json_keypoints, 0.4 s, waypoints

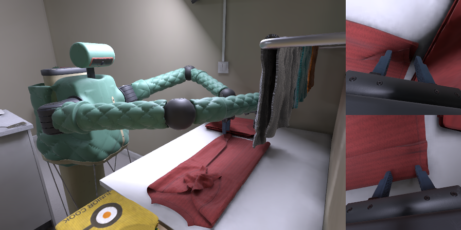R 904 251 853, 1 -1 -100, 29 96 0, 52. L 720 336 852, 0 0 -100, 21 98 0, 51. Base. Camera 861 -779 1285, -38 88 -29, 92 39 -4
{"right": {"points": [903.0, 251.5, 972.9, 894.2, 216.1, 853.1, 914.8, 285.0, 852.8]}, "left": {"points": [719.9, 335.9, 971.9, 727.3, 370.8, 851.9, 712.2, 301.2, 851.9]}, "base": [0.0, 0.0, 0.000]}

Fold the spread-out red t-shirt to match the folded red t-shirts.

{"right": {"points": [915.1, 278.6, 962.5, 905.3, 244.1, 842.5, 925.9, 313.0, 842.5]}, "left": {"points": [718.9, 336.8, 962.8, 728.8, 370.8, 842.7, 708.3, 302.6, 842.9]}, "base": [0.0, 0.0, -0.001]}
